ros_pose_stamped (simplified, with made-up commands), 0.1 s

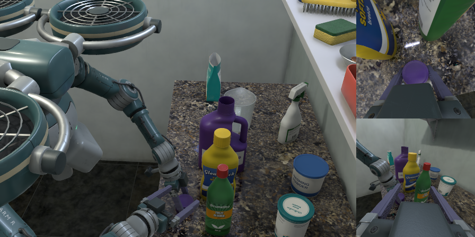R 377 96 235, 38 89 -26, 92 -39 0, 80. L 353 257 18, 31 -1 -95, 0 -100 0, 61. Camera 538 -599 1007, -19 79 -58, 97 24 0
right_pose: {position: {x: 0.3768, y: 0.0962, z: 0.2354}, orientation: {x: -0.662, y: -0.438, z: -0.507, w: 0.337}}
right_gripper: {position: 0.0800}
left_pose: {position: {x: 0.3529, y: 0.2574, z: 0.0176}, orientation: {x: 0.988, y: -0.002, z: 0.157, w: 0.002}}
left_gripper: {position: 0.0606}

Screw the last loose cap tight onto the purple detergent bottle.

left_gripper: {position: 0.0526}
